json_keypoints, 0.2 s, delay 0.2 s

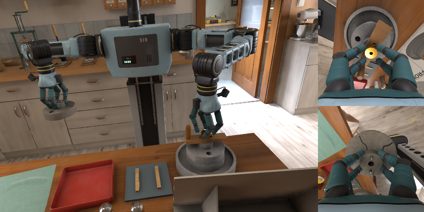R 309 -337 964, 0 0 -100, -98 18 0, 26, tips 19 -21 130, 19 22 131, -19 25 131, -19 -24 131. L 500 243 913, 1 0 -100, 87 49 0, 22, tips 18 19 131, 19 -19 131, -19 -19 131, -19 20 131. Base. Camera 1075 114 1288, -90 -3 -43, 0 100 -7
{"right": {"points": [308.8, -336.7, 1083.6, 331.6, -340.8, 963.6, 286.1, -332.6, 963.6], "thumb": [18.5, -20.6, 130.5], "index": [18.6, 21.8, 131.0], "middle": [-18.6, 24.9, 130.5], "ring": [-18.6, -23.8, 130.6]}, "left": {"points": [499.7, 242.7, 1033.2, 518.7, 253.0, 913.3, 482.0, 232.4, 913.1], "thumb": [18.4, 19.3, 131.0], "index": [18.6, -19.0, 130.7], "middle": [-18.6, -19.4, 130.8], "ring": [-18.6, 19.8, 130.6]}, "base": [0.0, 0.0, 0.000]}

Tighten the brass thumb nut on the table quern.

{"right": {"points": [308.2, -336.2, 1087.1, 323.7, -338.9, 967.2, 293.0, -333.4, 967.1], "thumb": [17.3, 2.4, 121.3], "index": [21.6, -18.2, 107.0], "middle": [-15.6, -15.1, 107.6], "ring": [-15.6, 19.2, 102.6]}, "left": {"points": [499.4, 243.1, 1027.1, 500.4, 264.6, 907.2, 499.3, 222.3, 907.1], "thumb": [18.5, 20.0, 131.0], "index": [18.6, -19.4, 130.3], "middle": [-18.6, -20.0, 130.8], "ring": [-18.6, 19.5, 130.6]}}
